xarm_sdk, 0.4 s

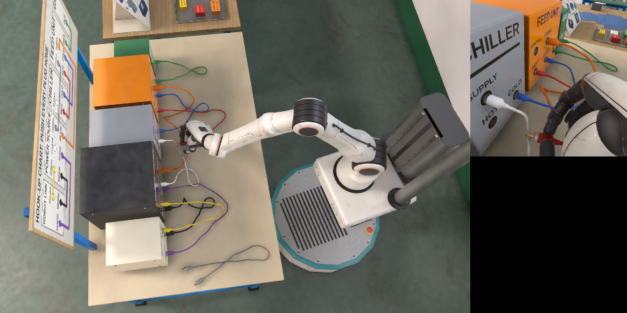R 671 -391 71, 47 -6 -88, -14 -99 0, 0, tips 25 52 155, 28 80 158, 9 64 89, -14 60 80, -31 60 72. Base. Camera 733 342 1683, -15 -35 -93, -94 33 3
arm.set_servo_cartesian([671.5, -391.4, 70.9, -179.8, -28.0, -7.9])
arm.set_gripper_position(0)
arm.move_thumb(24.9, 51.9, 154.9)
arm.move_index(28.1, 79.7, 157.6)
arm.move_middle(9.4, 64.0, 88.8)
arm.move_ring(-14.5, 60.5, 79.5)
arm.move_little(-31.2, 59.8, 71.9)
base.move(0.0, 0.0, 0.0)

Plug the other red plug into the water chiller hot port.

arm.set_servo_cartesian([705.1, -407.7, 48.0, -180.1, -27.5, -11.3])
arm.move_thumb(28.8, 71.8, 143.9)
arm.move_index(29.6, 59.8, 145.2)
arm.move_middle(9.4, 63.4, 89.5)
arm.move_ring(-14.7, 60.4, 79.7)
arm.move_little(-30.4, 59.2, 72.5)
